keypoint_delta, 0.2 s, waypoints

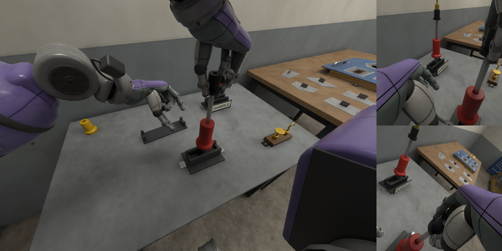R 53 136 243, 0 100 0, 82 0 57, 24, tips 15 28 124, 24 67 125, 6 66 125, -10 43 56. L -32 229 259, 55 82 -15, -29 3 -96, 44, tips 15 -6 124, 15 -87 125, 6 -44 74, -10 -40 66. Base. Camera 425, 0 72 70, 100 0 0

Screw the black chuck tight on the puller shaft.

R500500500512500508488500492t501505499i500498499m500498499r500500500 L500500500498500496501500505t500500500i500499500m500500500r500499500
